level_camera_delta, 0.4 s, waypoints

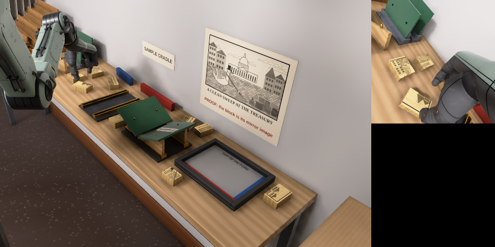R -385 572 1216, 0 100 0, 40 1 92, 36, tips 20 18 149, 20 94 150, 8 53 90, -13 48 80. Base. Camera 646, 3 55 84, 100 -5 0

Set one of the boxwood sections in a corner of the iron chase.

R500506500500500500499t500500500i500500500m500499500r501500500 B500500500
